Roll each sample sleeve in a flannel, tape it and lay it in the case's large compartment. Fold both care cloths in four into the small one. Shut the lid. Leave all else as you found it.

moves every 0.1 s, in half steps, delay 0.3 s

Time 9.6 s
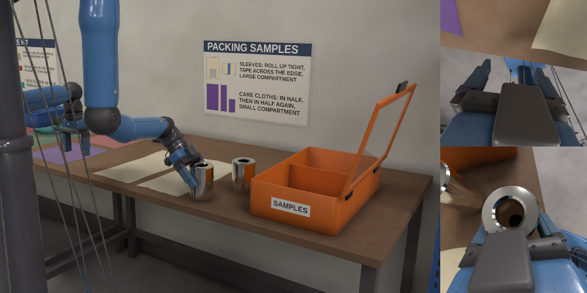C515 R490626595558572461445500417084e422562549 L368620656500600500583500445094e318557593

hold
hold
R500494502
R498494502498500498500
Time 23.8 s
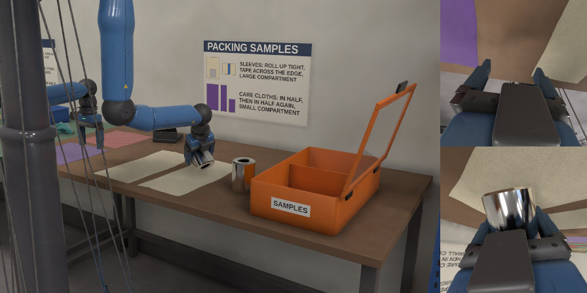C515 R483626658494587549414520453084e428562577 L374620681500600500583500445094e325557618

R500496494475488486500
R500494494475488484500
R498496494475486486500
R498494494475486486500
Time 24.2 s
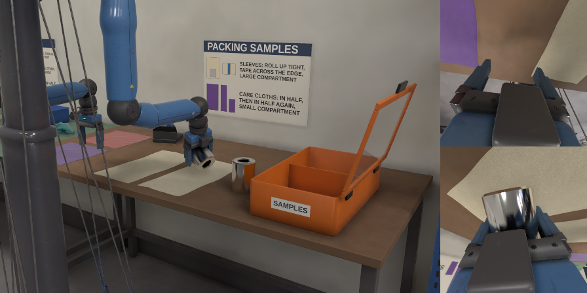C515 R483627657499595530422518440084e431562579 L374620681500600500583500445094e325557618

R498494494475486486500
R498494494475486486500
R500492496475486484500
R500492496473486484500
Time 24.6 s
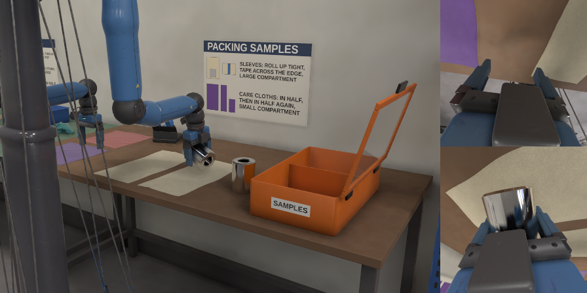C515 R483627656508599511430514430084e434562583 L374620681500600500583500445094e325557618

R500494496473486486500
R500494494477488489500
R498492496487494491500
hold
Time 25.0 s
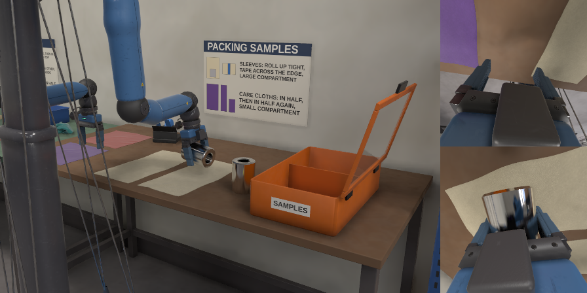C515 R483627655519598493440506420084e436562588 L374620681500600500583500445094e325557618

R498492500
hold
R498496500
R500512498
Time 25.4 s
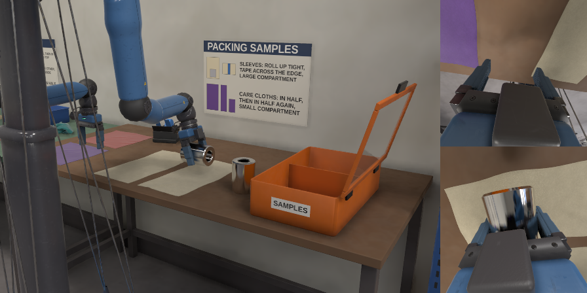C515 R484627654526595483444500417084e437562591 L374620681500600500583500445094e325557618

R502528498
R502528498
R502518498
R500510498
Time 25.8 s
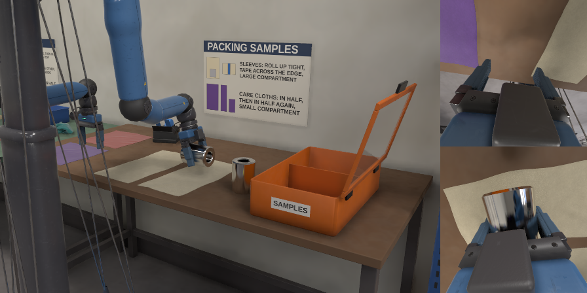C515 R484629654526595483444500417084e437561591 L374620681500600500583500445094e325557618

R498504500
hold
R498494500
R498494500
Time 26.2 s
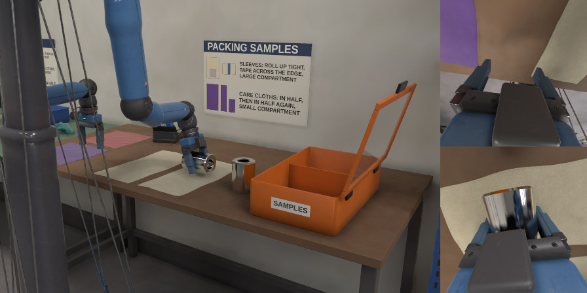C515 R485636654526595483444500417084e438561592 L374620681500600500583500445094e325557618

hold
hold
hold
hold
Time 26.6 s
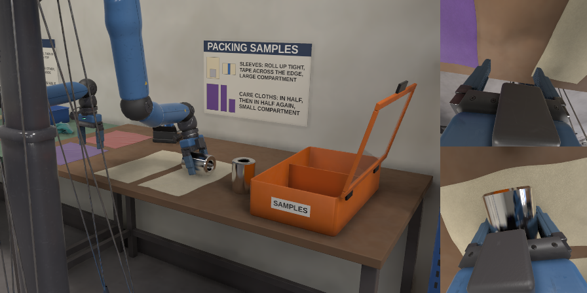C515 R484637654526595483444500417084e438561593 L374620681500600500583500445094e325557618

hold
R496492500
hold
R498492500
hold
hold
R498494500
R498496500
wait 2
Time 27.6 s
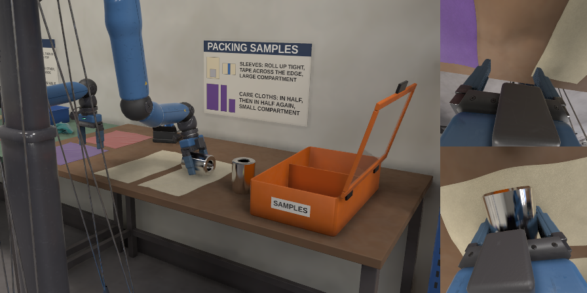C515 R484636654526595483444500417084e438561593 L374620681500600500583500445094e325557618

hold
R498498500500500500510
hold
hold
hold
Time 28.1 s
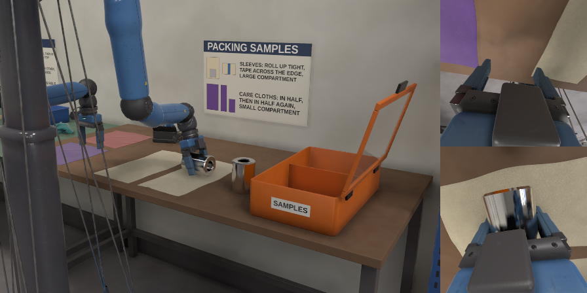C515 R484637654526595483444500417084e438561593 L374620681500600500583500445094e325557618

R498496498
hold
hold
hold
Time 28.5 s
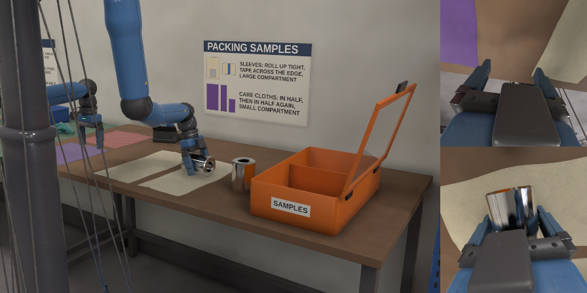C515 R484637654526595483444500417094e438561593 L374620680500600500583500445094e325557618

hold
hold
R500500498
hold
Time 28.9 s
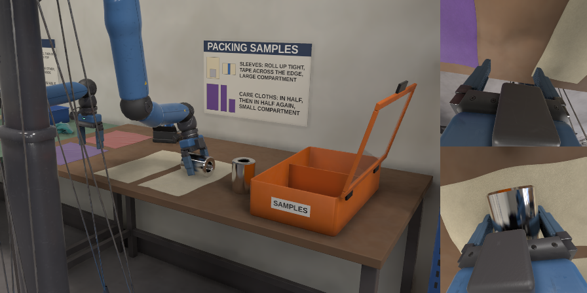C515 R484637654526595483444500417094e438561593 L374620680500600500583500445094e325557618

hold
R500500500
hold
R498496500
R496478504504500504500
R492458505505500510500
R490450505507498512500
R492448505507500510500
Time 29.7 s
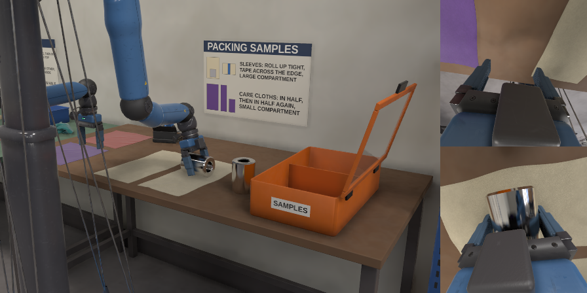C515 R484637653526595483444500417094e438561593 L374620680500600500583500445094e325557618

R494446504507500510500
R492446499507500512500
R490452495507500512500
R489462491507500510493
